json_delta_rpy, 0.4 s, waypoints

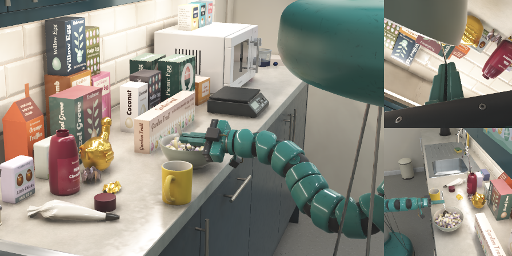R 689 175 117, 74 67 -6, -51 51 -69, 2. Camera -813 869 642, 86 -41 -29, -43 -90 2

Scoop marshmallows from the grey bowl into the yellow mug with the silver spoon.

{"arm": {"position": {"x": 4.2, "y": -3.3, "z": -16.8}, "rotation": {"roll": -9.4, "pitch": -8.9, "yaw": 0.4}, "grip": 0.00}}
